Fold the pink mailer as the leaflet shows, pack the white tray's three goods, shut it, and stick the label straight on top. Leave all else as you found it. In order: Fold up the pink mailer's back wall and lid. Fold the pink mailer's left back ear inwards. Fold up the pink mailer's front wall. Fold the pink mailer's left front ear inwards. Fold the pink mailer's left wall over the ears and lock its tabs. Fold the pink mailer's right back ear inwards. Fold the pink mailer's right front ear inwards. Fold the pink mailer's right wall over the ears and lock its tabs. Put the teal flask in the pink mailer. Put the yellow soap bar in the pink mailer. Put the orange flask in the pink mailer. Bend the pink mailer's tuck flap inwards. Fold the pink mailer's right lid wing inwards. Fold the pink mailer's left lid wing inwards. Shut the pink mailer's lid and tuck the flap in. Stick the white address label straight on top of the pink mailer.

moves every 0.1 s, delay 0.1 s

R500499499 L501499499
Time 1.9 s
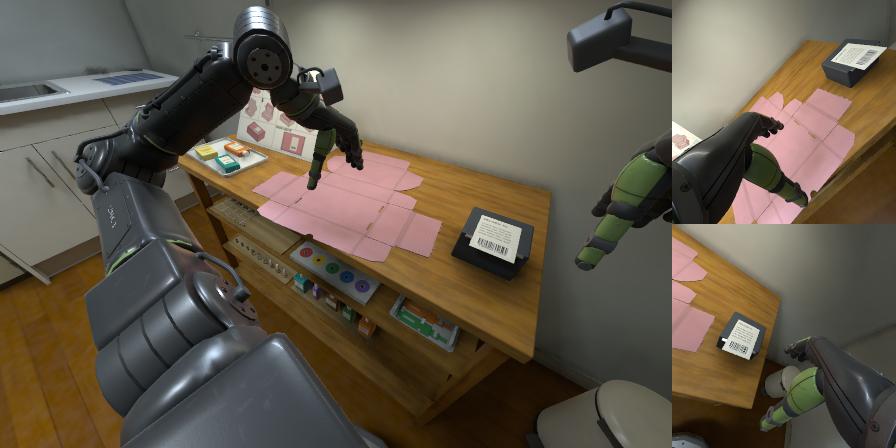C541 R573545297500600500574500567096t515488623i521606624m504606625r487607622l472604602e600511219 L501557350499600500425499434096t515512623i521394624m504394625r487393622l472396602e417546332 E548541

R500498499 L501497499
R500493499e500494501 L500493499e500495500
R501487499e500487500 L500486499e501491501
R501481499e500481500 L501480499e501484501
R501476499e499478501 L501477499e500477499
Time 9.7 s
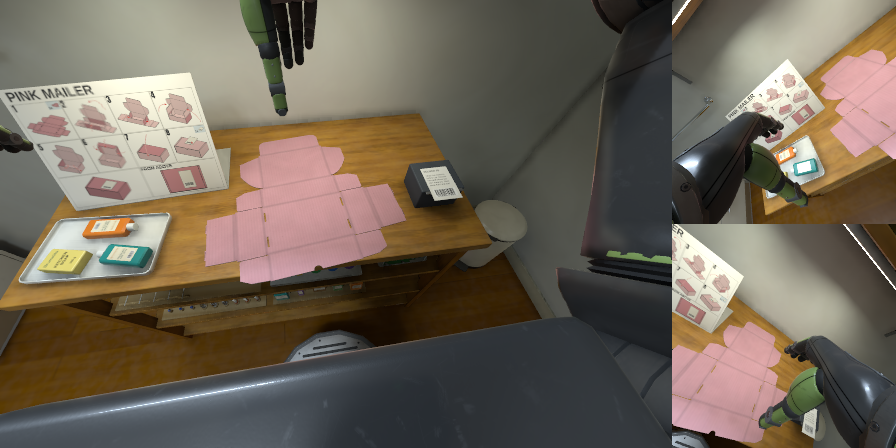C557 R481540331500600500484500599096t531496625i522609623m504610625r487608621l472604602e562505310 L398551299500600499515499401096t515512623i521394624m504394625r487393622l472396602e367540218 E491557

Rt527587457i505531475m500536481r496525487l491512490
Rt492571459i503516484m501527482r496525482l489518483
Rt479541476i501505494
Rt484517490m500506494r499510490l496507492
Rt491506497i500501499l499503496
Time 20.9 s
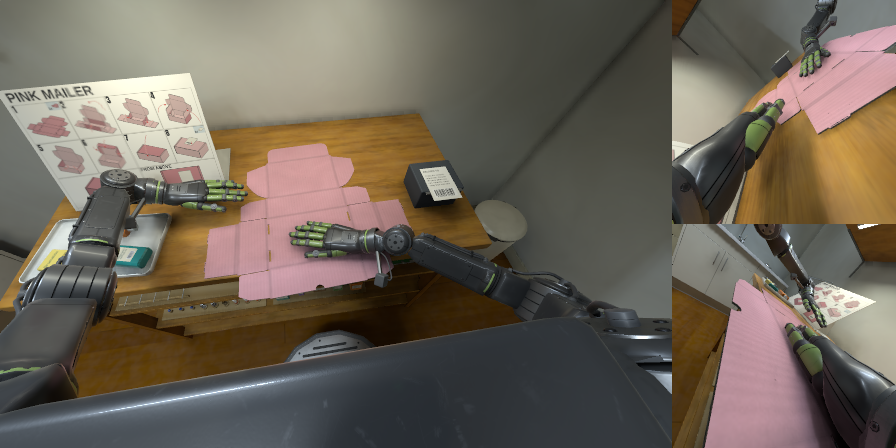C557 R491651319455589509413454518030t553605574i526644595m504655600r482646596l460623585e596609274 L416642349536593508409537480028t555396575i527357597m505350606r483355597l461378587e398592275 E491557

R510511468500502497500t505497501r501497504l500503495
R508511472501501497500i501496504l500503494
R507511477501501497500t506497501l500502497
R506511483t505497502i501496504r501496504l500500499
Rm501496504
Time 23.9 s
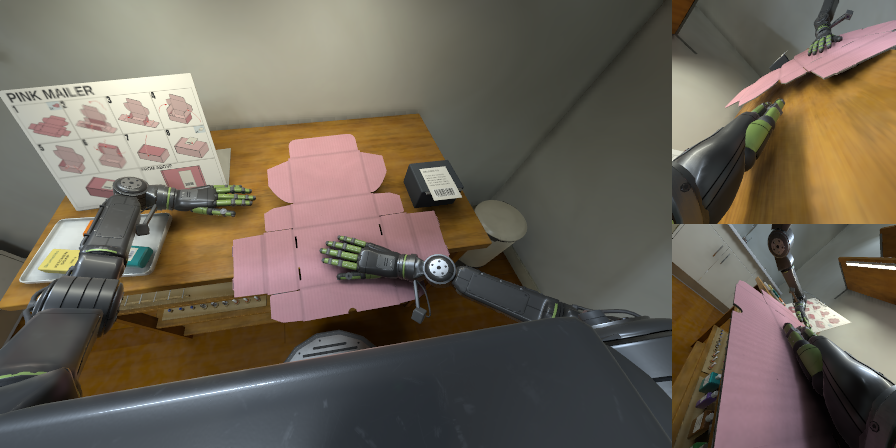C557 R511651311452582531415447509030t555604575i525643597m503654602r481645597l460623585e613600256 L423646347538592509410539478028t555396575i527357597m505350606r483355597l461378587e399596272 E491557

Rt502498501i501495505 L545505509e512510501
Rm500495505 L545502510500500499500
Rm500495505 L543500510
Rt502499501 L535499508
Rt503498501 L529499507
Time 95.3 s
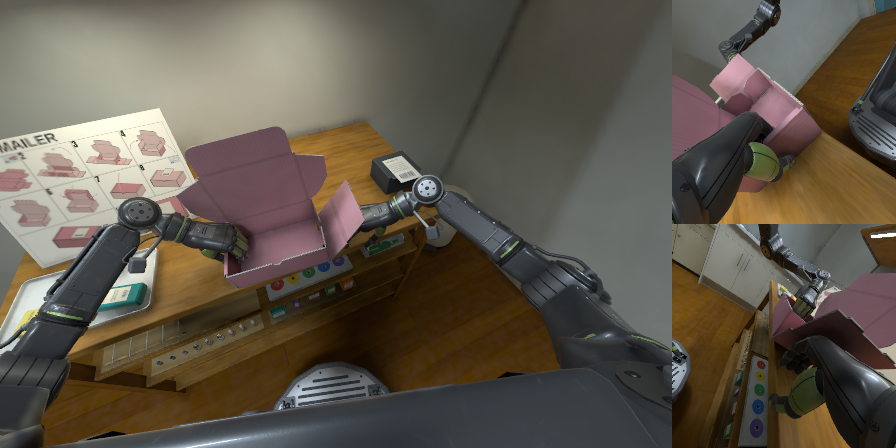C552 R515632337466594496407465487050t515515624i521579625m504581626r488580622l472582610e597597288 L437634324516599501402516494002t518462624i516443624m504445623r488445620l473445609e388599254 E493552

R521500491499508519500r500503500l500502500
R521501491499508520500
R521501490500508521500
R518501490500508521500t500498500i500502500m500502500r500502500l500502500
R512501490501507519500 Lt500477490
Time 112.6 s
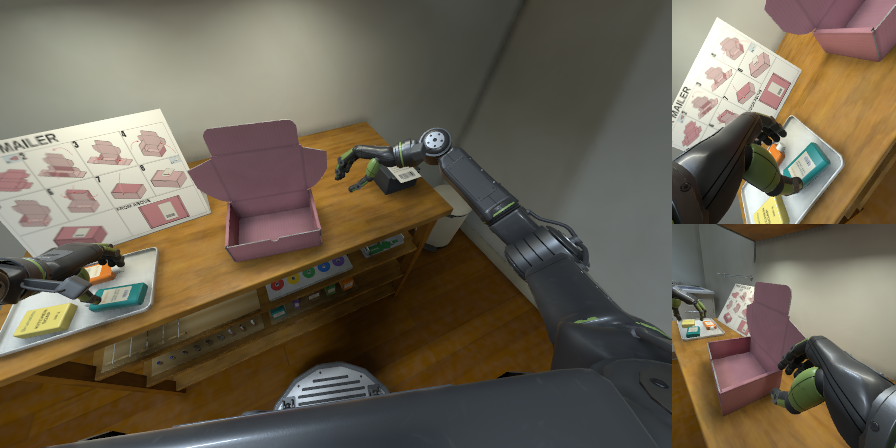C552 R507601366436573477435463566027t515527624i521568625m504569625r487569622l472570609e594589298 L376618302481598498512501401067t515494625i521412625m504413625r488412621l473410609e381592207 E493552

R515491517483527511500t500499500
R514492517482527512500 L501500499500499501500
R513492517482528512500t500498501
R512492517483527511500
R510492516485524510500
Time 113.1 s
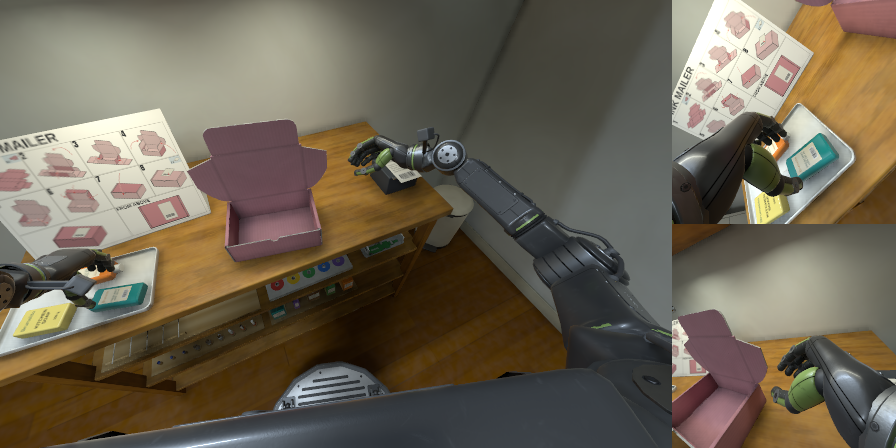C552 R514596377415552495483482597026t515526624i521567625m504567625r487568622l472570609e602586293 L373620301480598496517500402067t515494625i521412625m504413625r488412621l473410609e381592207 E493552

R507494513487520508500
R505495510490516507500
R503497505494509504500
hold
hold
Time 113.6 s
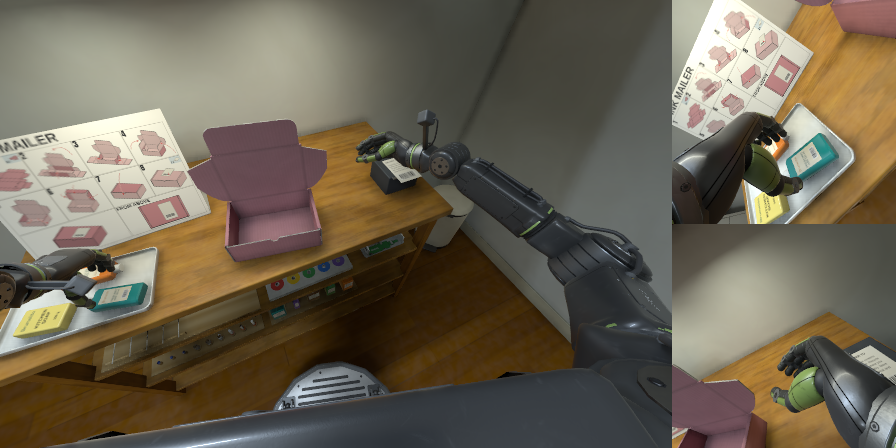C552 R516594383410543510511500599026t515526625i521567625m504567625r487568622l472570609e603584293 L373620301480598496517500401067t515494625i521412625m504413625r488412621l473410609e381593207 E493552

hold
hold
hold
L501498499
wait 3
E507499
E529493
E562485
E593477
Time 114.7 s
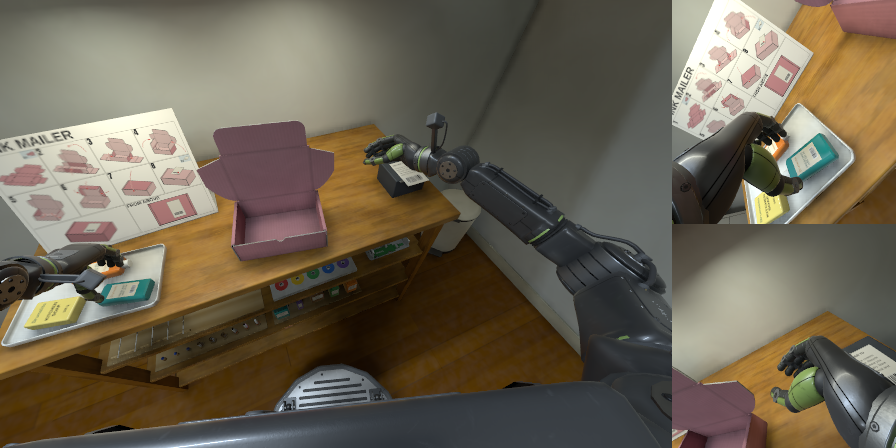C550 R532594380412543519521500598026t515526625i521567625m504567625r487568622l472570609e609585282 L381620313479598499507500400067t515494625i521412625m504413625r488412621l473410609e379593219 E499550

E611473
E610473
E589479
E555487
hold
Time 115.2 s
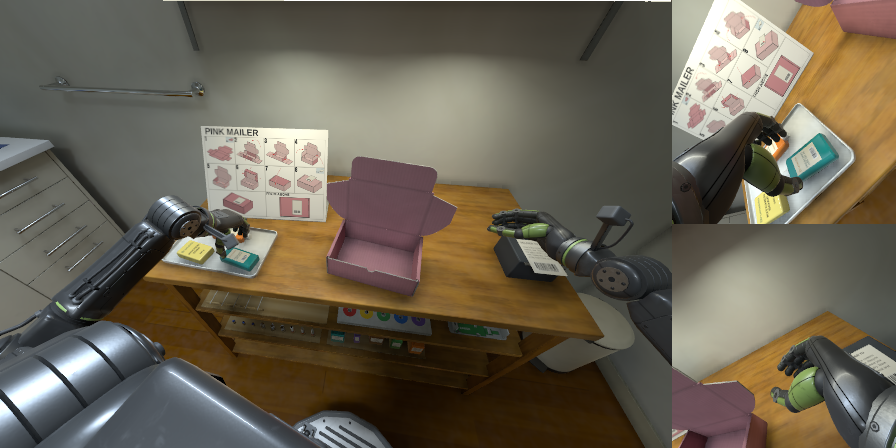C544 R598597346431543558565500576026t515526625i521567625m504567625r487568622l472570609e621587223 L434623358481598508460500409067t515494625i521412625m504413625r488412621l473410609e388595275 E527543

hold
hold
hold
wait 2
L499510499
L499520499500499500500
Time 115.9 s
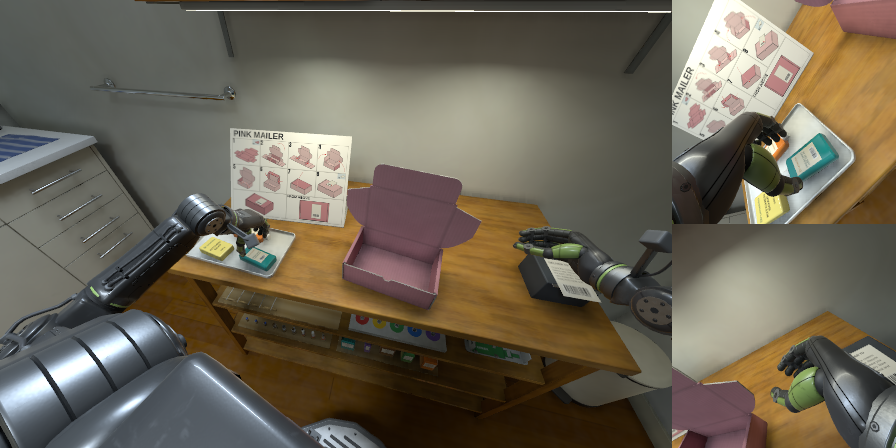C543 R605597340434543562569500573026t515526625i521567625m504567625r487568622l472570609e621587216 L442623361482598509454500411067t515494625i521412625m504413625r488412621l473410609e391596281 E530543

R500499499 L499526498500498500500
L499525499
L499521499
L500514499
L500509499
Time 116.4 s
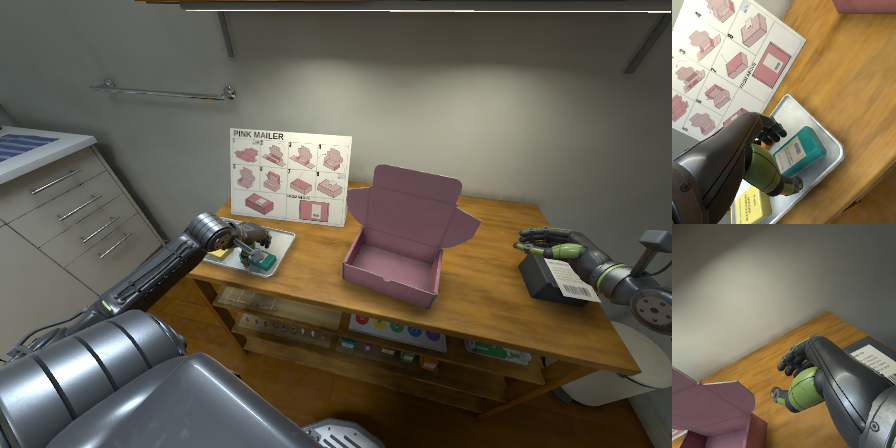C543 R605597340435543562569500573026t515526625i521567625m504567625r487568622l472570609e621587216 L441636361481598509456500410067t515494625i521412625m504413625r488412621l473410609e393601277 E530543

L500505499t500496500i500506500m500505500r500505500l500504500
L500502499t500496500
Lt500496500i500506500m500505500r500505500l500505500
Lt500496500i500506500m500505500r500505500l500505500
Lt500496500m500505500r500505500l500505500
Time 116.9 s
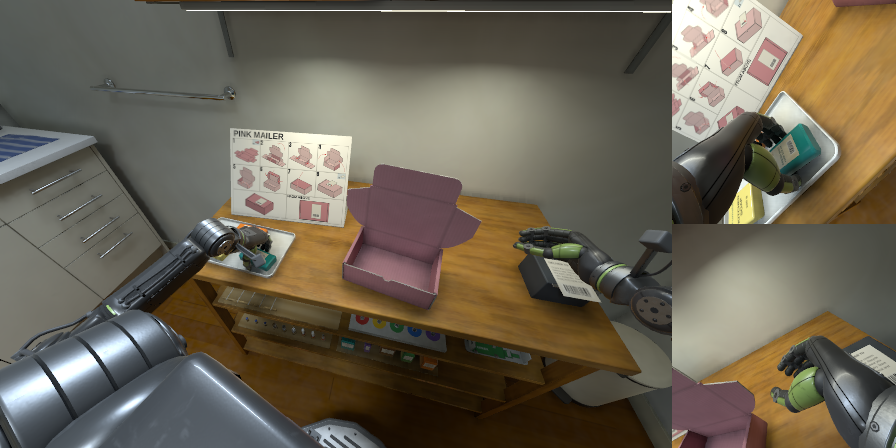C543 R605597340434543562569500573026t515526625i521567625m504567625r487568622l472570609e621587216 L441638361481598509456500410056t515490625i521419625m504418625r488417621l473415609e394601276 E530543

Lt500496500i500505500m500505500r500505500l500505500
Lt500496500i500505500m500505500r500505500l500505500
Lt500501500i500500501m499500500r500506500l500506500
Lt500494499i500501500m500500499
Lt500488498i500504499m500501499r500501500
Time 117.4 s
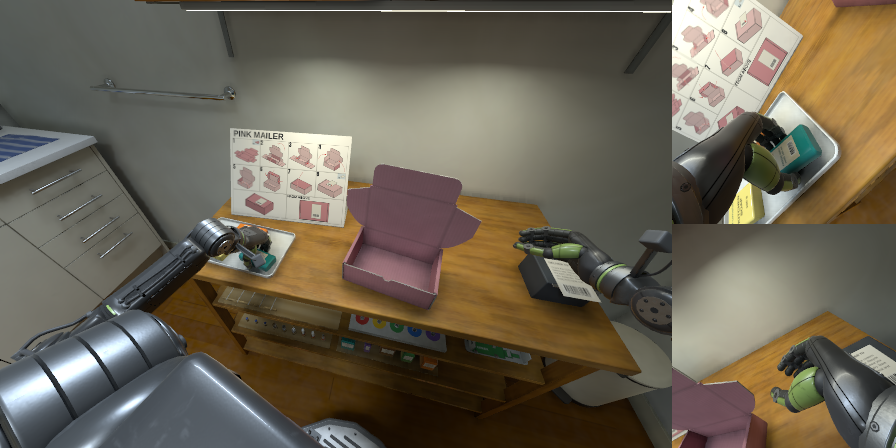C543 R605597340434543562569500573026t515526625i521567625m504567625r487568622l472570609e621587216 L441638361481598509456500410050t515488625i521423625m504423625r488424621l473423609e394601276 E530543

Lt501484498i500507499m500503499r500502500
Lt500486499
Lt500486499i500509499m500505500l500502500
Lt500486498r500503499
L500496499
L500483499
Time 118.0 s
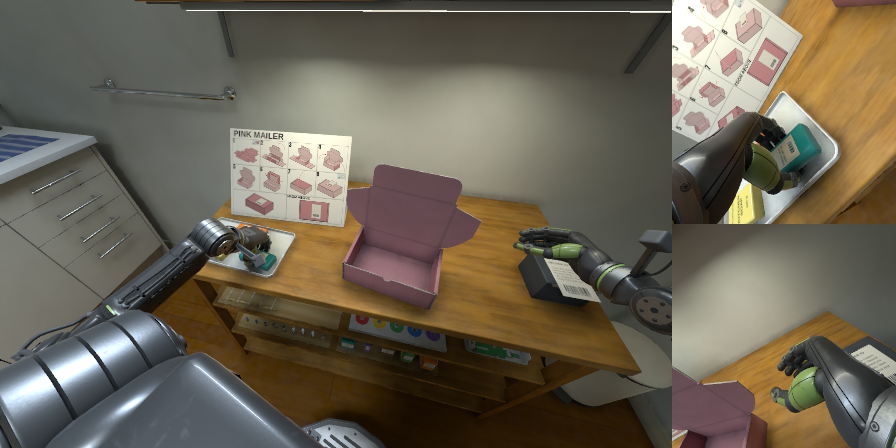C543 R605597340434543562569500573026t515526625i521567625m504567625r487568622l472570609e621587217 L441638361481598509456500410047t516486625i521423625m504424625r487425621l473427609e394601276 E530543

L500468499
L501462499
L505465498500501500500
L517472498500504500500
L533478497500509500500
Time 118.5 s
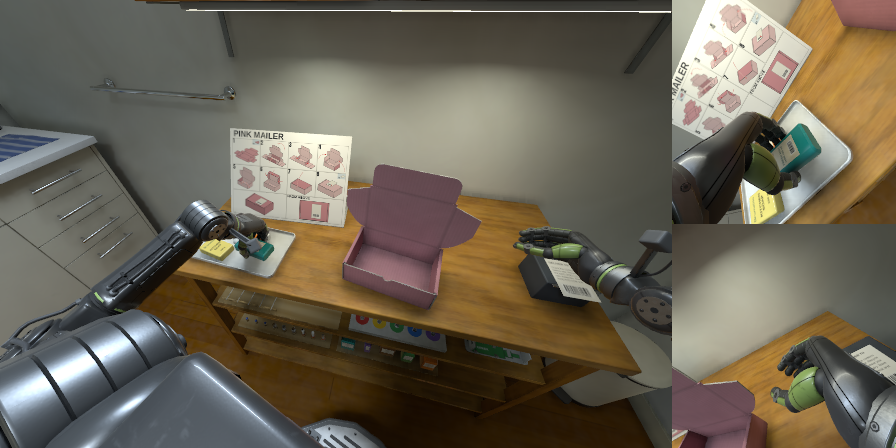C543 R605597340434543562569500573026t515526625i521567625m504567625r487568622l472570609e621587216 L442625361482598509456500410047t516486624i521424625m504424625r487425621l473427609e392597281 E530543

L550482496500514500500
L561484495500517500500t499485498
L563487495500518500500
L561489495500517500500e534512537
L562491495500517499500e548529533
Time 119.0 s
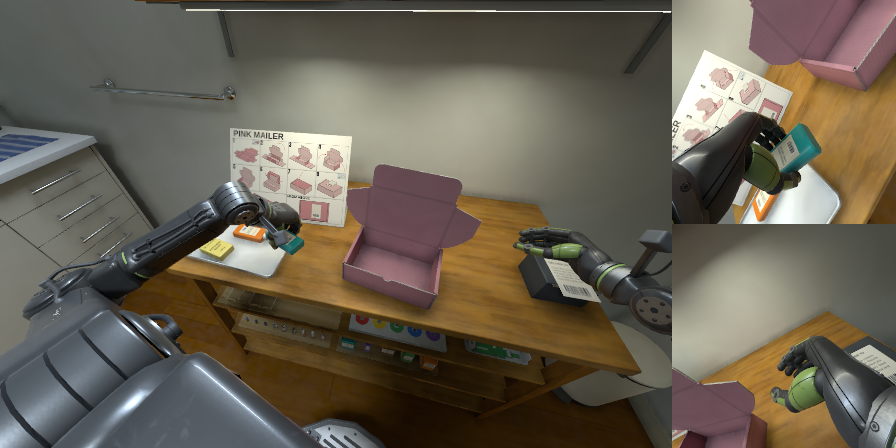C543 R605597340435543562569500572026t515526625i521567625m504567625r487568622l472570609e621587216 L471616359484598514432499427047t516486624i521424625m504424625r487425621l473427609e400591303 E530543

Re501498499 L569492495500519499500e556527533
L567494495501519500500
L563496495501518500500
L556501496500516499500
L553504496500515499500
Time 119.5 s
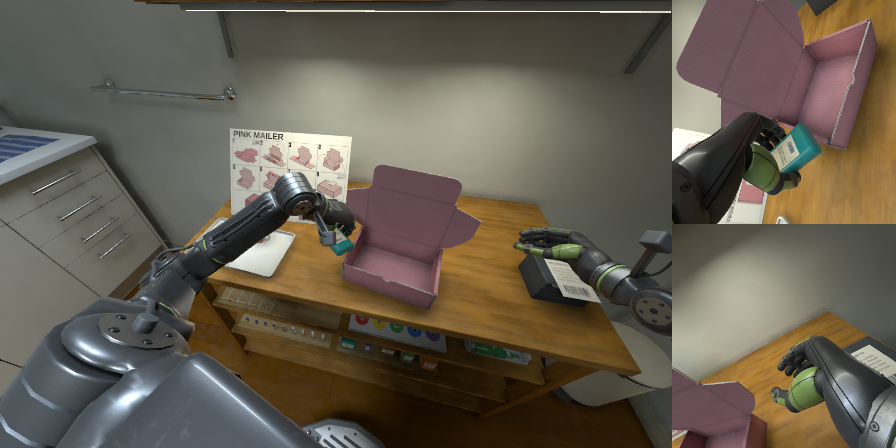C543 R605597340435543562569500572026t515526625i521567625m504567625r487568622l472570609e621587216 L503614357489598518413499450047t516486624i521424625m504424625r487425621l473427609e423599316 E530543

L548506496500514499500
L539506497501512499500
L527504498501508499500
L512501498
L502499499
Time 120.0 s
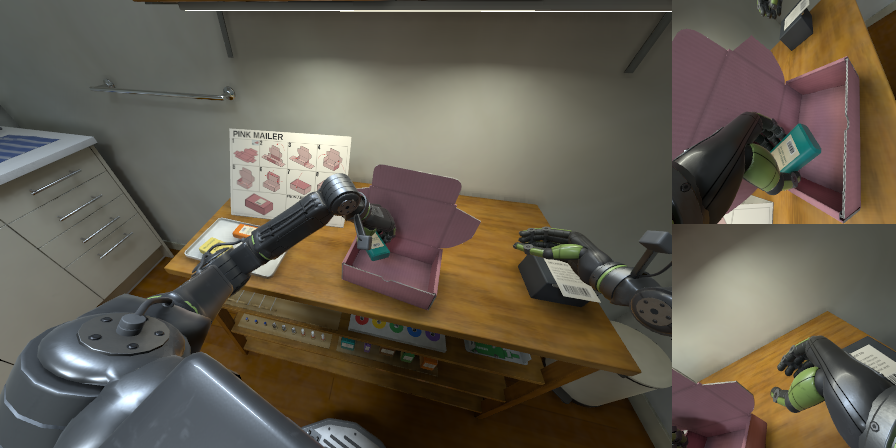C543 R605597340434543562569500573026t515526625i521567625m504567625r487568622l472570609e620587216 L527617356494598520404500472047t516486624i521424625m504424625r487425621l473427609e442602321 E530543

hold
Lt498485498m500505498
hold
hold
hold
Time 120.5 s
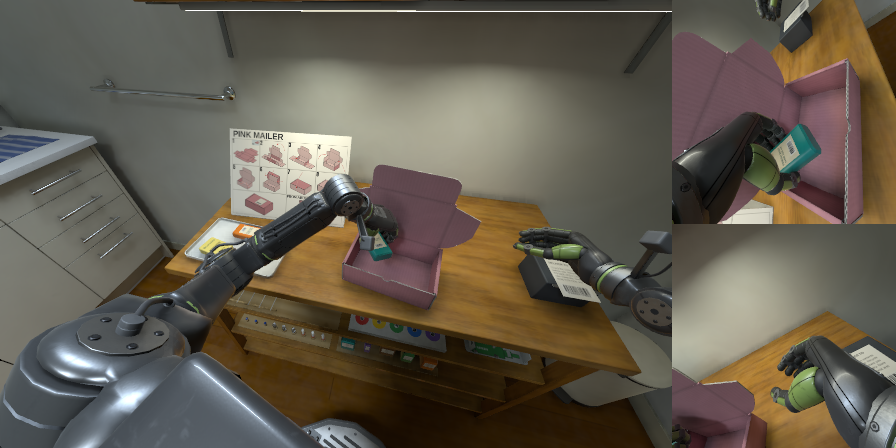C543 R605597340434543562569500573026t515526625i521567625m504567625r487568622l472570609e621587216 L527617356495598520404500472047t515486624i521424625m504424625r487425621l473427609e442602321 E530543

L498499500
hold
hold
hold
L500512499
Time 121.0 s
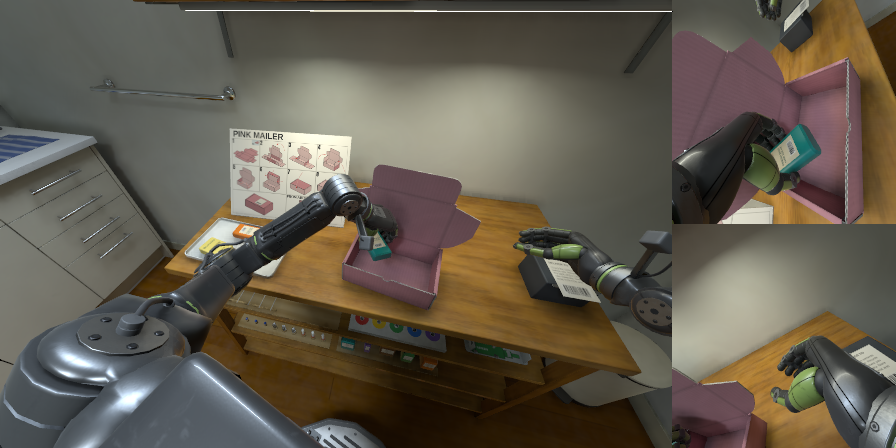C543 R605597340434543562569500573026t515526625i521567625m504567625r487568622l472570609e621587216 L527617356495598520404500472047t515486624i521424625m504424625r487425621l473427609e442602321 E530543

L500527499
L499537499
L499536500500501500500t500485498r501502500
L499530500
L499521499500500500500
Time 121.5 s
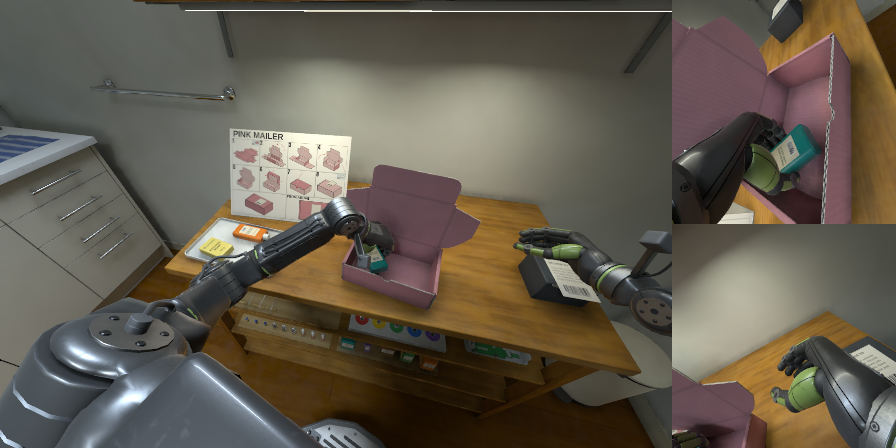C543 R605597340434543562569500573026t515526625i521567625m504567625r487568622l472570609e621587216 L527634356494598520404500473047t515486624i521424625m504424625r488424621l473427609e439608315 E530543

L499512499
L499507499t500489499i499506499m500504499r500502500
L499503499t500496500i500502500m500501500r500501500
Lt500501500i500499500m500499500r500499500l500499500
Lt500503500i500497500m500497500r500496500l500496500
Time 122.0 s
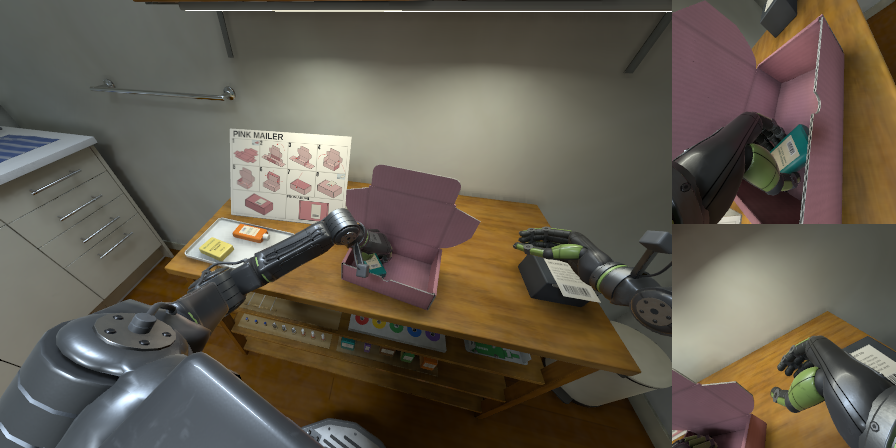C543 R605597340434543562569500573026t515526625i521567625m504567625r487568622l472570609e621587216 L527639356494598520404500473049t515487625i521423625m504423625r488424622l473427609e439609314 E530543

Lt500503500i500496500m500496500r500495500l500495500
L500499500
Lt500501500i500497500m500498500r500497500l500494500
Lt500499500r500498500
Lm500499500l500495500
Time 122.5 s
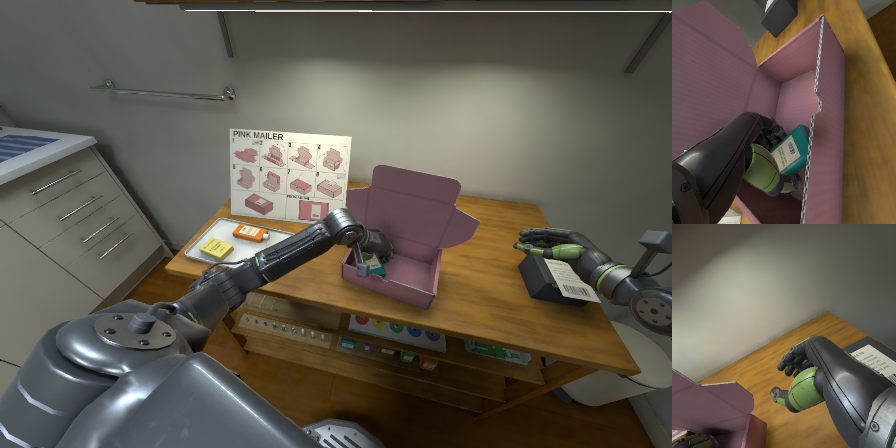C543 R605597340434543562569500573026t515526625i521567625m504567625r487568622l472570609e621587216 L527639356494598520404500473056t515490625i521419625m504419625r488419622l473420609e439609314 E530543

Ll500497500
L499496499
L499481499l500499500
L499464499
L499455499
L498454499t500506500i500494500m500493500r500493500l500495500
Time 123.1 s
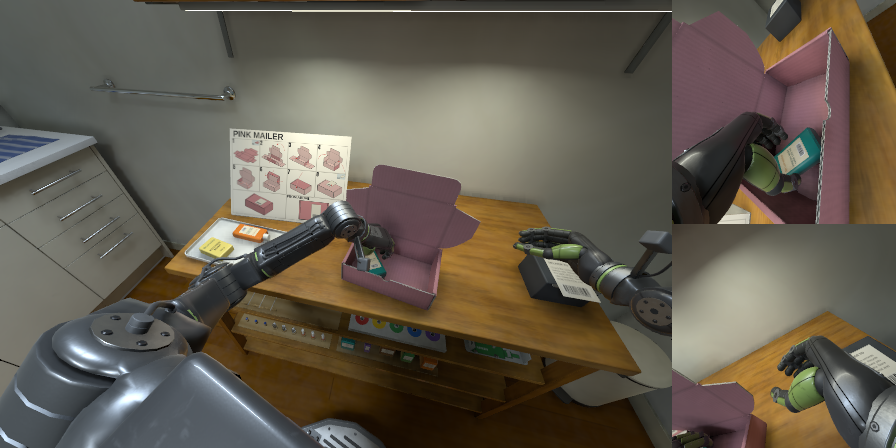C543 R605597340434543562569500573026t515526625i521567625m504567625r487568622l472570609e621587216 L527629356494598520404500472056t515489625i521418625m504418625r488418622l473415609e440605318 E530543

L487465501500497500500t500507500i500493500m500492500r500492500
L473476502499494500500
L451486504498490501500l500498499
L434489507498486502500
L430494507498485502500
